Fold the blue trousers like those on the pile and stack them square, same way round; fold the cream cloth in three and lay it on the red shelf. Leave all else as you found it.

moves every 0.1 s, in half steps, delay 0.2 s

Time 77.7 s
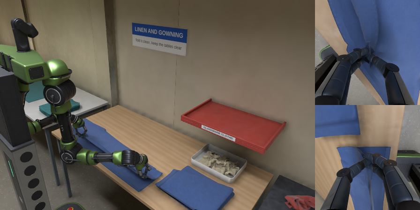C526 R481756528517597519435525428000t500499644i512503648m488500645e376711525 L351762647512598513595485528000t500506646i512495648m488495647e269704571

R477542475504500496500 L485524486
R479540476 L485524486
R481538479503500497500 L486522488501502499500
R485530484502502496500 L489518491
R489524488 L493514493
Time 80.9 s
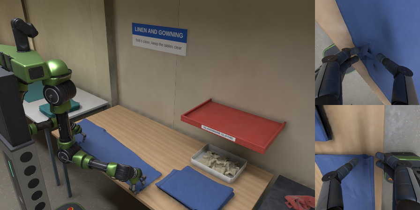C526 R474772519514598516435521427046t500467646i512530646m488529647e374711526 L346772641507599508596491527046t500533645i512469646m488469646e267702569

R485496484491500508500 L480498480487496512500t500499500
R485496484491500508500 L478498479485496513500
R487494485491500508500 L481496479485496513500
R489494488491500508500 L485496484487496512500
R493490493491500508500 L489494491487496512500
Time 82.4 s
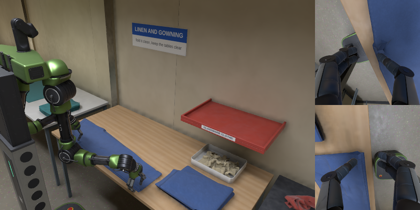C526 R471763515502600502433503426047t500467646i512532647m488531646e375711525 L337764639489599487592515535046t500532645i512469646m488469647e274705572

R501474504 L491476516497496503500
R501478507 L492478515
R500482506 L492482512498498504500
R501486504 L492486509
hold
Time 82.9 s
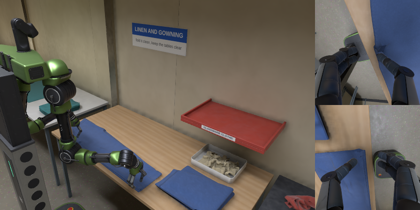C526 R471758516501600500433501426047t500467646i512532647m488531646e376711525 L335759642487598485591518537046t500532645i512469646m488469647e278706574

R500494500 L497496503
hold
hold
hold
hold
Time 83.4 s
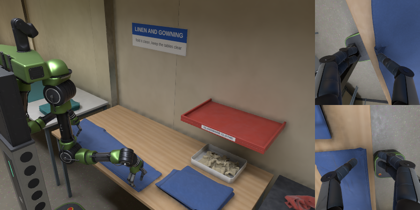C526 R471756517501600500433501426047t500467646i512532647m488531646e376711525 L335757643486598485591519537046t500532645i512469646m488469647e278707575

B500495500
B500487500
B500477500
B500468500
B500460499
B500452499
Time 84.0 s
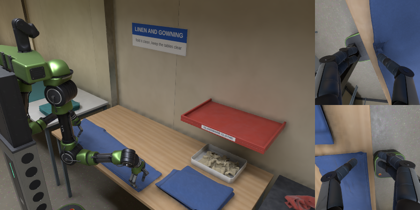C526 R477756511501600500433501426047t500467646i512532647m488531646e383711519 L341758638486598484591519537046t500532645i512469646m488469647e285707569

B500446500
B500441500
B500438499
B500435499
B500434500
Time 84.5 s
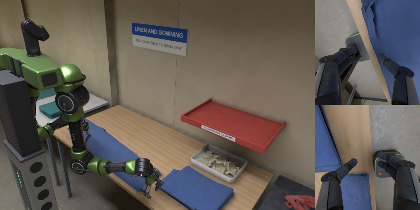C526 R499756491501600500433501426047t500467646i512532647m488531646e404711499 L363757618486598484591519537046t500532645i512469646m488469647e307707549

B500434500
B500436499
B500439499
B500444499
B500450500
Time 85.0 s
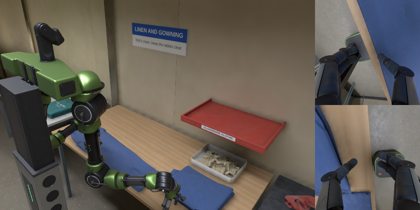C526 R525757467500600500433501426047t500467646i512532647m488531646e430711476 L389757594485598485591519537046t500532645i512469646m488469647e332707526

B500457500
B500464500
B500473499
B500483500
B500492500
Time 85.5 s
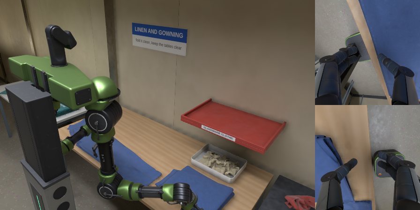C526 R541757452500600500433501426047t500467646i512532647m488531646e446711461 L405757580485598485591519537046t500532645i512469646m488469647e348707511

hold
hold
hold
hold
hold
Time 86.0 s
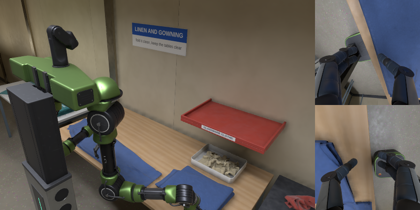C526 R542756451501600500433501426047t500467646i512532647m488531646e447711460 L406757579486598485591519537046t500532645i512469646m488469647e350707510

hold
hold
hold
R495494513500496500500t500501500i500499500m500499500 L506498495500504500500i500501500m500501500
R493490528500490500500 L515496487500506497500
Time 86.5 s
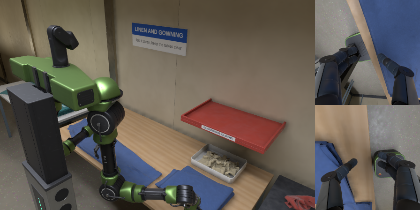C526 R543756451501600500433501426047t500467646i512532647m488531646e448711459 L407757579486598485591519537046t500532645i512469646m488469647e350707510

R491486549500482500500 L528494477502512496500
R487482566500476500500 L535494471500514494500
R483480580500470500500 L546492464500518494500
R480478591500466500500 L550492460500522494500
R477480597500462500500 L555492456502524493500
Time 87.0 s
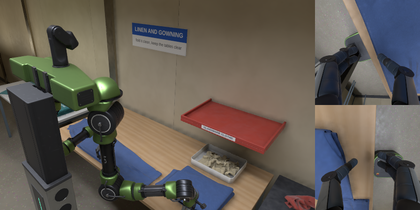C526 R541754461500600500442500418045t500468646i512531647m488530647e446711460 L413756574487598486594517529046t500532645i512469646m488469647e347707512

R474482599501462501500 L556494455502524493500
R474484599503462500500 L556494455500524492500
R471484599503462500500 L556496455500524492500
R471486599503460500500 L556496455500524492500
R468488599501460501500 L556496455500524492500
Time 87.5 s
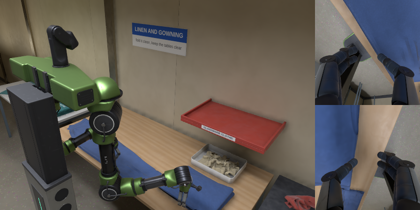C526 R536750482500600500466500406045t500468646i512531647m488530647e445711459 L424755565489599490598512513046t500532645i512469646m488469647e344707518

R467490598501460501500 L555496456500524492500
R464492597500460500500 L555498456500526492500
R461494597500460500500 L555498456500526492500
R460496596503460500500 L555498456500526492500
R457500596503462500500 L555500456502526493500
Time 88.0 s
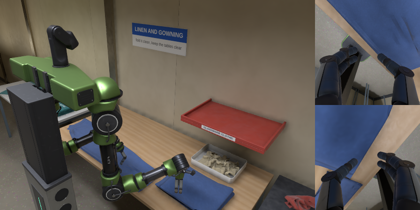C526 R529748502500600499495499400045t500468646i512531647m488530647e448711460 L436755556492599493600507495046t500532645i512469646m488469647e346709524

R454502593503464500500 L553502457502526493500
R452504593501466501500 L552504459502526496500
R450506591501466501500 L552504459502526496500
R449508590501468501500 L552504459500524497500
R449510590503470500500 L550506460502524496500
